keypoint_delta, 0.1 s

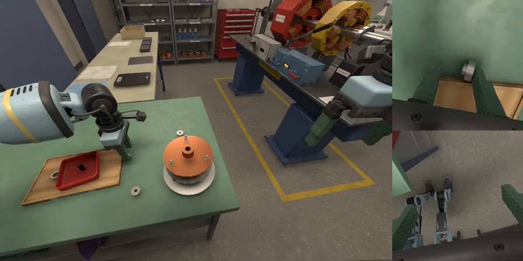R 292 219 197, 0 100 -1, 100 0 3, 110. L -246 417 320, 1 100 0, 13 0 -99, 40. Base. Camera 450, 0 70 71, 100 0 0

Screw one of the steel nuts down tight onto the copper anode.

L500501505500500500500500500 B500500500
